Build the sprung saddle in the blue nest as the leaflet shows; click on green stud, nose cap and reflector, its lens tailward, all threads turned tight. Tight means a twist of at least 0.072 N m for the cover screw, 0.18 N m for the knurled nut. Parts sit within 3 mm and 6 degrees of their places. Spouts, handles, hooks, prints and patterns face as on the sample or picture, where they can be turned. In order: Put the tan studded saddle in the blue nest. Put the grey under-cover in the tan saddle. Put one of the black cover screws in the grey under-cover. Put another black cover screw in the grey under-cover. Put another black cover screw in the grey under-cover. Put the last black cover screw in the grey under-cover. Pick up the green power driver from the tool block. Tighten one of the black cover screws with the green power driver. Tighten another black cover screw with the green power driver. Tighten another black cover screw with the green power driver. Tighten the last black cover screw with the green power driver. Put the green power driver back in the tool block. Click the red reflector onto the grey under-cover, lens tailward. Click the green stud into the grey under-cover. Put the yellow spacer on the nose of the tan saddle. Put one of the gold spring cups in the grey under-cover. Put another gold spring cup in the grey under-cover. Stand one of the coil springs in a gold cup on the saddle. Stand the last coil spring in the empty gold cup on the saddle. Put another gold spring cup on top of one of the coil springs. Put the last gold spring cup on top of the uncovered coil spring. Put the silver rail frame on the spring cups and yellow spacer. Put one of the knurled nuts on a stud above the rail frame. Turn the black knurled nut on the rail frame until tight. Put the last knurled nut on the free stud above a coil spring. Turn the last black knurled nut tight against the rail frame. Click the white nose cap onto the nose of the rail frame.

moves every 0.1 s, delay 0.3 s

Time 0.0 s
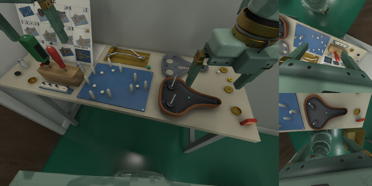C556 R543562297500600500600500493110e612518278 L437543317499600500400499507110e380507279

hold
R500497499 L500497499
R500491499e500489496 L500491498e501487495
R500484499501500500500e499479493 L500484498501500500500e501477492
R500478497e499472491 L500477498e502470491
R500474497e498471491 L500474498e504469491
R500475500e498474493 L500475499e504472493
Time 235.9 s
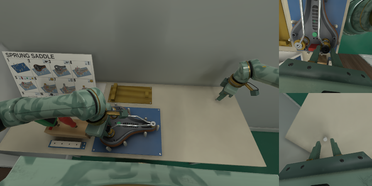C556 R612648341500600500438500422032e615557277 L463626289499600500490500401034e392579283

L500499499500445500500
L500499500500444500500
L500500500499444500500e500499502
L500500500499445501500
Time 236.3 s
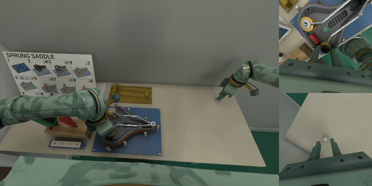C556 R612648341500600500438500422032e615557278 L463626289499600500567501426034e392578284

L500500499500445501500
L500499499500444501500e500497501
L500499500500444500500
L500500500500444500500
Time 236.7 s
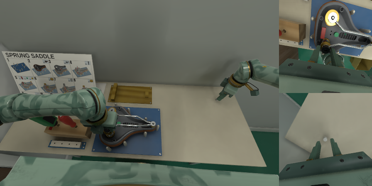C556 R612648341500600500438500422032e615557277 L463626289499600500600501501034e392576285

L500500500500445500500
L500500499499444500500
L500499499499444501500e500499502
L499499500499444501500
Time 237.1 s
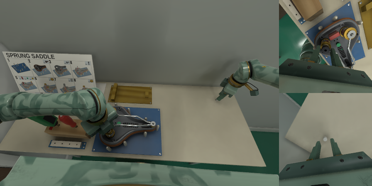C556 R612648341500600500438500422032e615557278 L463626289499600500567500575034e392575286

L500500500500445500500
L500500500500445501500
L500500499499445501500
L500499499500444500500e500499501
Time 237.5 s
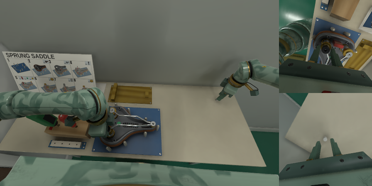C556 R612648341500600500438500422032e615557278 L463626289499600499489500599034e392574287

L500499499500444500500
L500500499500444500500
L500500500500444501500
L500499500499444500500e500499500
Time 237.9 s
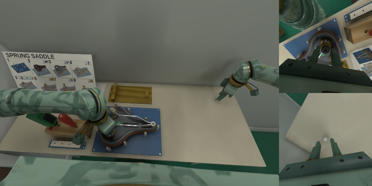C556 R612648341500600500438500422032e615557277 L463626289499600500419499558034e392572288

L500499500499448500500
L499500499500467500500
hold
hold
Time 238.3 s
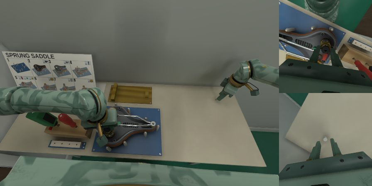C556 R612648341500600500438500422032e615557277 L463626289499600500402499479034e392571289

L500500500500500500484
hold
hold
hold
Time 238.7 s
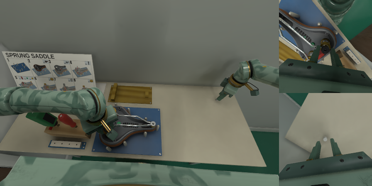C556 R612648341500600500438500422032e615557277 L463626289499600500412499452034e391571289

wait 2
L500499499500524500490
L500499499500547500500
L500499499500555500500
L500499499500555500500e500504497
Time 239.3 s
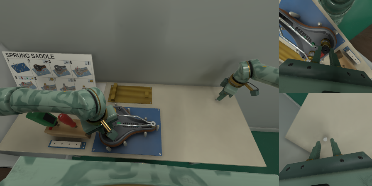C556 R612648341500600500438500422032e615557277 L463626289499600500413499451025e391571289

L500499499500556499500
L500499499501556499500
L500499499501556499500
L500499499500556500500
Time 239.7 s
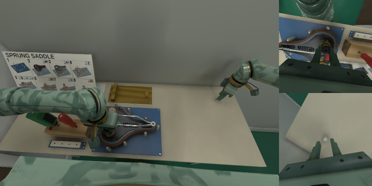C556 R612648341500600500438500422032e615557277 L463626289499600499403499525025e392572288

L499499499500556500500e501504498
L499499499500556500500
L500499499500555500500
L500499499501556499500
